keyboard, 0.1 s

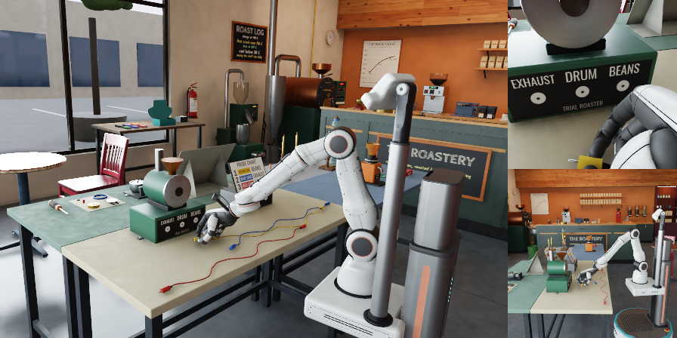R -200 678 1507, -52 83 -21, -33 3 94, 0, tips 25 51 154, 26 82 155, 9 62 91, -14 58 81, -31 59 73. Base. Camera 691, 1 24 97, 100 -4 0

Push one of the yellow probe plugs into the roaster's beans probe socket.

> d1 r9 w4 i1 e4 thumb 0 -2 1 ring 0 1 -1
